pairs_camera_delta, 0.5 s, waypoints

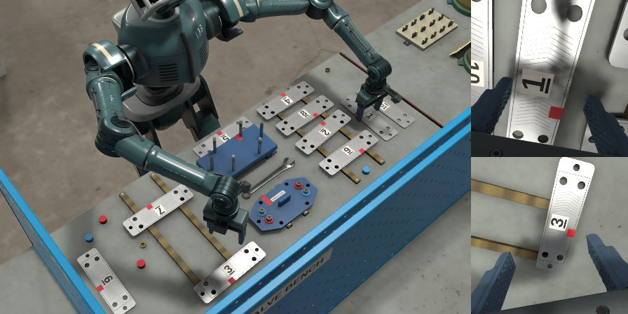R -24 209 1558, 1 60 80, 92 30 -23, 76. L 467 -157 2021, 1 59 80, -81 48 -34, 76. Base. Camera 2364, 0 -61 -80

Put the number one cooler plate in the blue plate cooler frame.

R: position x=+3 y=+69 z=+36 rotation rx=+0.0 ry=+7.2 rz=+9.3 | L: position x=+0 y=+0 z=+0 | base forward=+0 left=+0 turn_left=+0.0
